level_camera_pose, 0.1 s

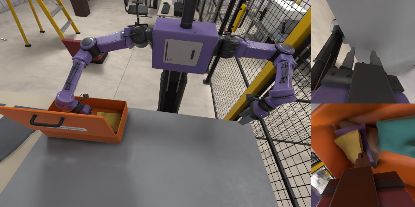R -324 751 453, 53 85 -4, -85 53 7, 4. L 492 625 410, -30 95 4, -45 -11 -89, 48. Base. Camera 1657, 4 78 62, 100 -4 0
R419688363553585496415553507004 L623656352470595504455489411048 B500500500

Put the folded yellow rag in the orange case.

R419688363553585496415553507005
